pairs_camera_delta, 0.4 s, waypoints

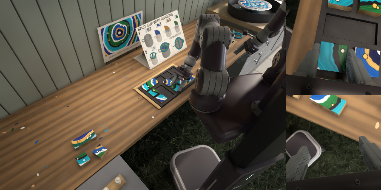R 608 -248 1161, -48 50 72, 25 -71 66, 94. L 208 -53 1135, -43 84 33, -67 -54 51, 50. Base. Camera 844, -1 -67 -74

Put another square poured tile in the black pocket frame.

R: position x=+0 y=+0 z=+0 rotation rx=+0.0 ry=+0.0 rz=-0.1 | L: position x=+0 y=+0 z=+1 rotation rx=+0.0 ry=+0.0 rz=+0.1 grip=+10 | base forward=+0 left=+0 turn_left=+0.0
